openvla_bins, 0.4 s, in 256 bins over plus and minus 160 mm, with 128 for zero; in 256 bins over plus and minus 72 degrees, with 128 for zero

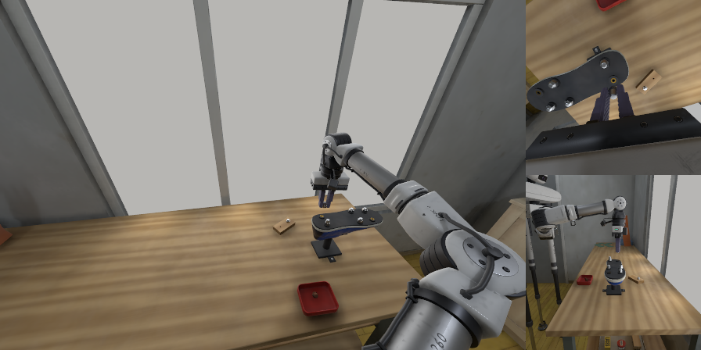R 222 103 643, 1 87 49, -100 -1 3, 15. Base. Camera 628, 0 -87 -49

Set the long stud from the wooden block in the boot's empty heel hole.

128 143 136 128 128 128 20 128 128 128
